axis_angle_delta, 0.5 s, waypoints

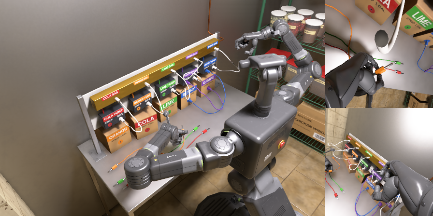R 336 -312 458, 21 43 -88, 78 47 41, 19, tips 16 23 106, 17 70 108, 6 44 74, -10 40 66, -22 39 59. L 336 109 116, -16 -88 -45, -61 -27 74, 4, tips 17 -33 106, 18 -60 108, 6 -45 63, -10 -43 56, -22 -42 51. Base. Camera -347 760 1103, 61 -46 -64, -64 -77 -6

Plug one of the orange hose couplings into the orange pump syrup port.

right position: 0.0 0.0 0.0; gripper: 1.9; thumb: 0.0 -0.1 0.0; index: 0.0 0.1 0.0; middle: 0.0 0.0 0.0; ring: 0.0 0.0 -0.1; little: 0.0 0.0 -0.1
left position: 0.2 5.4 3.4; rotation: -0.50 0.60 0.63 34.6; gripper: 0.0; thumb: 0.1 -0.5 -0.3; index: 0.1 0.7 -0.3; middle: 0.0 0.0 0.0; ring: 0.0 0.0 0.0; little: 0.0 0.0 0.0
base: 0.0 0.0 0.0
